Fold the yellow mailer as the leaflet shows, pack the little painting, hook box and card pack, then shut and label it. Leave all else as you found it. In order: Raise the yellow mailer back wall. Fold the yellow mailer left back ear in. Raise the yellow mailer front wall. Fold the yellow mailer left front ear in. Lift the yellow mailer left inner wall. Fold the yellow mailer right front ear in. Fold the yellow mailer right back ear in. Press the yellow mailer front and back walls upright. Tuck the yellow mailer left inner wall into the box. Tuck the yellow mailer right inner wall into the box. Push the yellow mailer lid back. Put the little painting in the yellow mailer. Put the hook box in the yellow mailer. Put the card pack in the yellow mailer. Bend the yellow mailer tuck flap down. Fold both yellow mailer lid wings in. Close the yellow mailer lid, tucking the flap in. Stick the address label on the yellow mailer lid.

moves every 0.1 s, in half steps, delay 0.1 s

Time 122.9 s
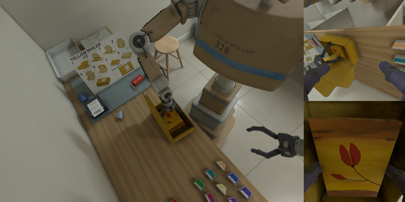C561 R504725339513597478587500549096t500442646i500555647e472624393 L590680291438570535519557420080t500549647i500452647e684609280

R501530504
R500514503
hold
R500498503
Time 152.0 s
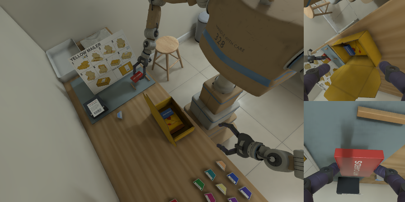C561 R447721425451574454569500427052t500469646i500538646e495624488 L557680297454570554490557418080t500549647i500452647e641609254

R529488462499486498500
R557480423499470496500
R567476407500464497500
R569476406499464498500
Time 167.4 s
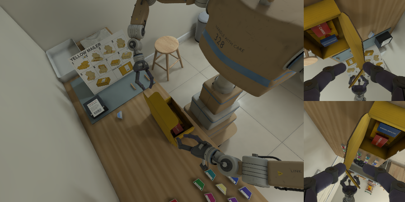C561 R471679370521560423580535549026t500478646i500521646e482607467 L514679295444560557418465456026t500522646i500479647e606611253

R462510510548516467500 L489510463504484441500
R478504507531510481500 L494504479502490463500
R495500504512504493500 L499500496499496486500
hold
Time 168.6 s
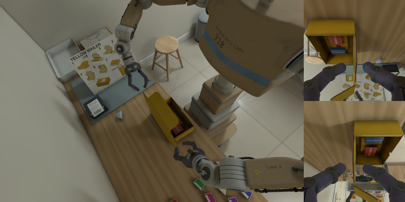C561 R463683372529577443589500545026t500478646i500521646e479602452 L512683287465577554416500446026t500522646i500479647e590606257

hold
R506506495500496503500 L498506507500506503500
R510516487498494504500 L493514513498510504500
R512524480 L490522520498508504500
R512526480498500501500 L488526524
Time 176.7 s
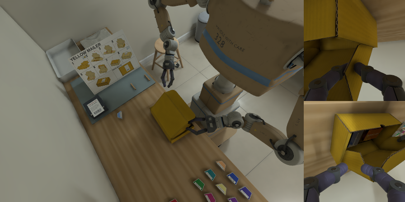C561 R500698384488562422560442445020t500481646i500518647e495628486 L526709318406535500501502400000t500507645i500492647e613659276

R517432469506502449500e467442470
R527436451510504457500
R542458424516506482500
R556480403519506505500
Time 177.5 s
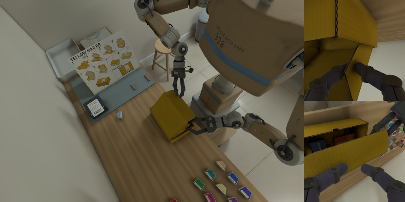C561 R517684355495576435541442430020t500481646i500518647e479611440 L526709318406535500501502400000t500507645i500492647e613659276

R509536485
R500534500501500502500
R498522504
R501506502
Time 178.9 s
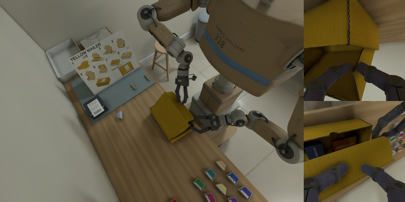C561 R518692351491577437542446428020t500482646i500518647e482616428 L532710322406535500501503400011t500513645i500486647e616662278

L537484430515508481500t500520500
L515476415522512476500
L488478423523514472500
L453482440525516468500
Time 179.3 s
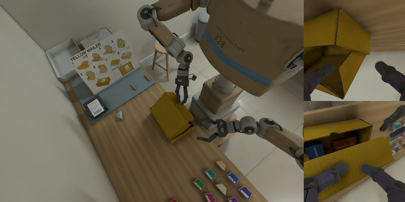C561 R518692351491577437542446427021t500480646i500518647e482616428 L539709311411546509496512401068t500543646i500458647e623647264

L426484454527516466500
Rt500499500 L412486462526516465500
L406486464525516463500
Rt500500501 L407488466525514463500
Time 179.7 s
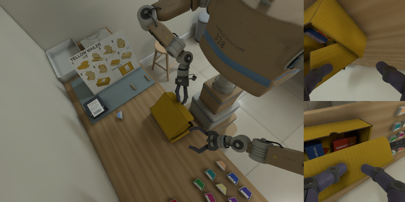C561 R518692351491577437542446427021t500480646i500518647e482616428 L523706300428562531490535407070t500543646i500457647e609627255

Rt500500501 L410488476524514466500
L422496507522512470500
L437506536518510474500
L452514555512508480500
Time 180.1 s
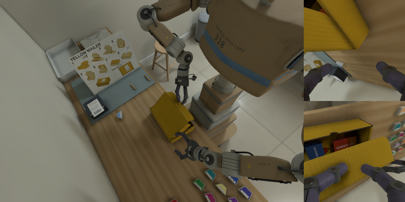C561 R518692351491577437542446427020t500481647i500518647e482616428 L505706298448570549492553416070t500543646i500457647e587625262

L461518564509506485500
Rt500499500 L466520564510506487500
L468518560509506488500
L482510539504502492500
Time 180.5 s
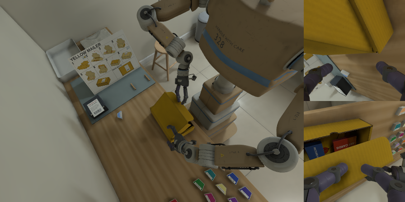C561 R518692351491577437542446427020t500481646i500518647e482616428 L498710310458570557494561421070t500543646i500457647e576628271

Rt500499500
R503498500
L503496500
L502498503
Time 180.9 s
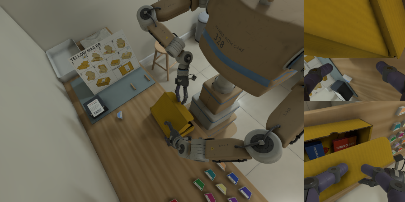C561 R518692351491577437542446428020t500482646i500518647e482616428 L495712315461571559496562422070t500543646i500457647e572630275

L507506509500502500500
R501500502 L515514516500504503500
R501508504 L513514513
R501516504500502500500 L506508505500500500500
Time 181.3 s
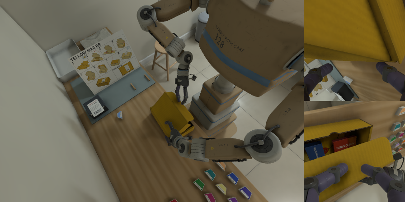C561 R518692351492577437542446428019t500482646i500518647e482616428 L496713316461571559494562422070t500543646i500457647e572631275

R496520501
R490518497t500497501
R488516494 Li500501500
R488514494t500496501e499506506
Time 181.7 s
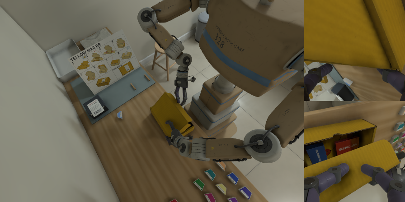C561 R517696351491577437542446427018t500483645i500518647e482620430 L497715317461571559494562422071t500543646i500456647e572632276

R496518498e501508502 L505500504496506505500
R504520502t500495502e502516503 L506504505495510509500
R509526505 L508508507493510508500
R511528507 L508510507495508506500
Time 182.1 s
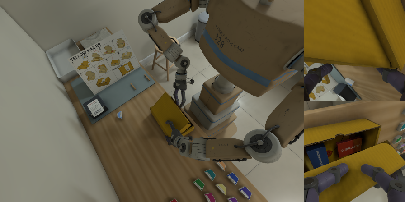C561 R516700350491577437542446427019t500482645i500518647e483622430 L497715317461570560489561421071t500543646i500456647e572632276

R511524507t500496501 L508508507496508505500i500502500
R508522507 L508508507495508504500
R506520505 L508508507495508504500i500503500
R506520505t500498501 L509510505495506504500
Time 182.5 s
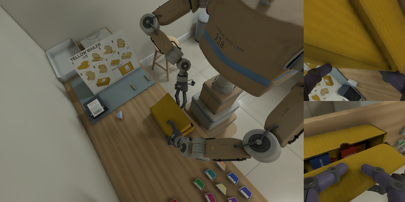C561 R518706351491577437542446427021t500480646i500518647e484628431 L497716317461570560483558421071t500543646i500456646e572633276

R505520504 L509512505495506504500
R506518505 L509512505495506504500i500503501
R513500507 L508510504
R519482511t500501499 L508510504496504501500i500504501
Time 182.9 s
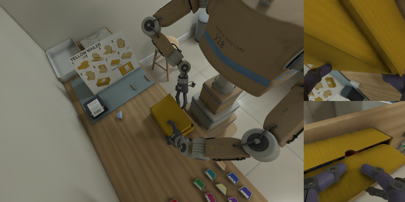C561 R519711352491577437541446427022t500479647i500518647e485632432 L497718318461570560478556420071t500543646i500456646e572634277

R516468508e494480495 L509510505
R510464503t500502499e491472489 L506510505496502501500
R501468494504498499500t500502500 L506512505496502501500i500506501
R493476488509496498500 L506512505
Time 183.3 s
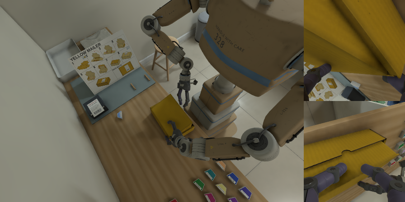C561 R522705353491577437542446427021t500480646i500518647e484628430 L498719318461570560477556420072t500543646i500455647e572634278

R490492480514496499500t500501500 L505508504497502502500i500507500
R487506477517496499500 L505508504
R488514474517494499500 L505510504496502501500i500508500
R486516475517494499500 L504510502496502501500
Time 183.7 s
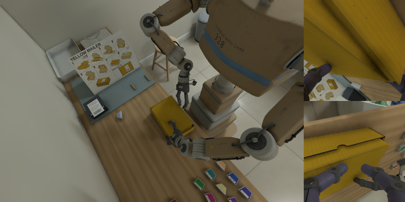C561 R520704350493583444543452424020t500481646i500518647e485623424 L498720318461570560475555420072t500543646i500455647e572635278

R492518486 L504506502496502501500
R498522497 Li500509500
R502524503
R502524503500500500500
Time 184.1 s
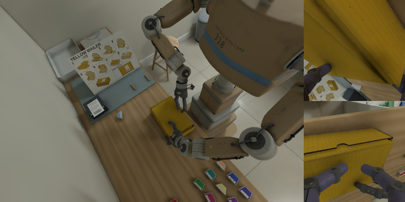C561 R518709346495587450545457421020t500481646i500518647e487623419 L498721318462570560474554420072t500543646i500455647e571635279

R503518500 Li500509500
R503512500 Li500509499
R501510502
R501508502t500499500 Li500507499
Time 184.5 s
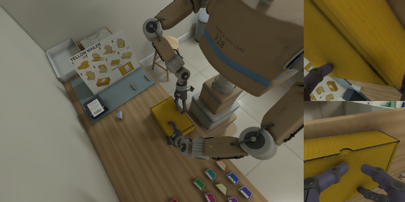C561 R518713346495587450545458421019t500482646i500518647e488627419 L498722318462570560474554420069t500543646i500458647e571635279

R501494502 L499494498i500505500
R501476502 L499482493i500504500
R501444502e491456492 L512450473i500502500
R503424500e490442490 L526424455i500496500e529440442
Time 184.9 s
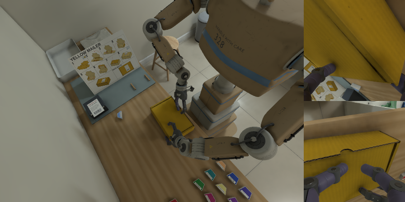C561 R518711347495587450545457421020t500481646i500518647e487623418 L498719317462571559474554420064t500543646i500463646e573632275

R503444500 L524442466i500494500
L513474487
hold
R500498503
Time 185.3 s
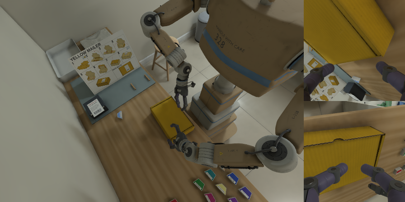C561 R518702346495587450545458421020t500481646i500518647e486618418 L502710311461571559474553419068t500543646i500459647e576626269

hold
hold
B501500504
B503500516
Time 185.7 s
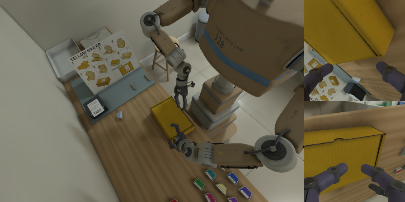C561 R518702346495587450545457421020t500481646i500518647e486618418 L501710311462571559474553420069t500543646i500458646e576626269

B506499532
B509498547
B512498559
B513499566
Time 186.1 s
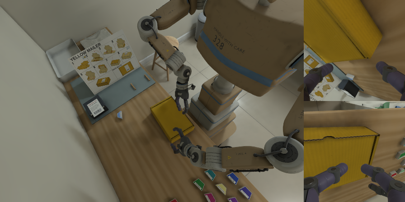C561 R519702339500587450552457426020t500481646i500518647e481618408 L506710303457571556481553418069t500543646i500458646e584626268

B514499568
B513498563
B511498555
B508499542
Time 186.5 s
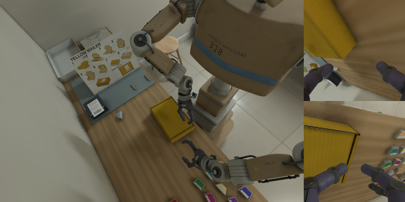C561 R525702324509587451565458437020t500481646i500518647e474618384 L519710285447571547497554416069t500543646i500458646e602626266

B505500525
hold
hold
hold
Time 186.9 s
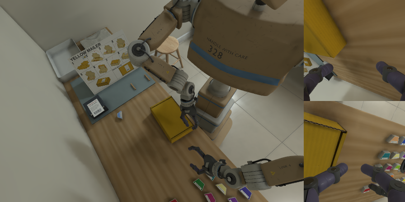C561 R528702318513587452570458443020t500481646i500518647e473618373 L526710279443571542504554416069t500543646i500458646e611626267

hold
hold
hold
hold
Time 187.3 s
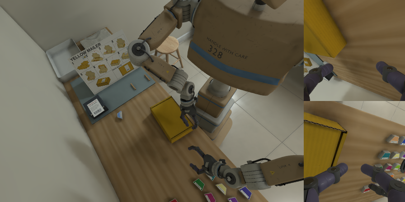C561 R528702318513587452570457443020t500481646i500518647e473618373 L526710279443571542504553416069t500543646i500458646e610626267

R452498510496524495500t500498500i500502500
R402500518493550491500
R382500524487560487500
R385500521486560488500e452512581
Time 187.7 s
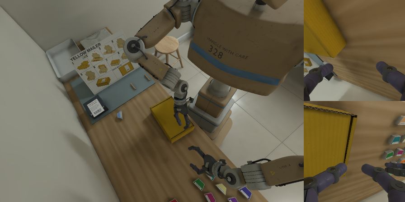C561 R511702320503584445548451427023t500480646i500520647e464621385 L525710279443571542504553416069t500543646i500458646e610626267

R392500518486560488500e463510572
R395500518483560488500e469514575
R398500519481558489500
R401498519481558489500
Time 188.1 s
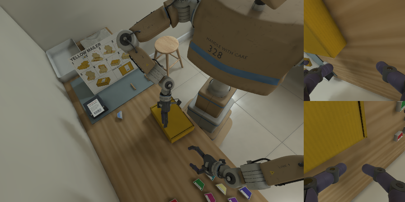C561 R490703323487578439514440421024t500479646i500520647e459622397 L525710279443571542504553416069t500543646i500458646e610626267

R402498521479558489500
R402498521477558490500e492514552
R402496521477556490500e496512544
R405496521474556490500e498512537
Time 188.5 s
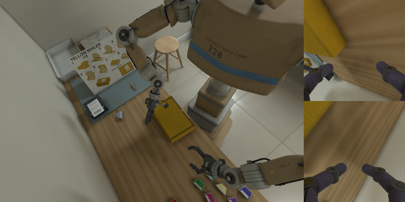C561 R466703328465570438472429436024t500479646i500520647e456627413 L525710279443571542504553416069t500543646i500458646e610626267

R406496523474556490500e502514529
R406496523474556492500e503516520
R404496524474556492500e504516515
R407496527472556494500e506518511
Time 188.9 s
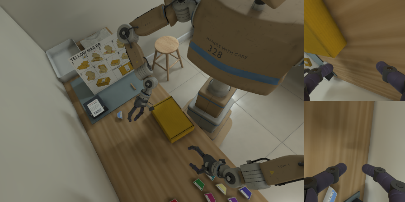C561 R447703332447563443448423463024t500479646i500520647e456629418 L525710279443571542504553416069t500543646i500458646e610626267

R404492527471556492500e506518508
R405494528472554494500e508520504
R403494532471556495500e510522500
R402492533472554497500e511524494
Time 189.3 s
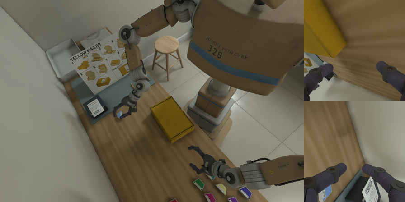C561 R422702339427555459437423510024t500479646i500520647e457633421 L525710279443571542504553416069t500543646i500458646e610626267

R399490536472554497500e511526491
R396490538470556498500e512526483
R394490540470554498500e513524475
R398488539472550499500e514520466
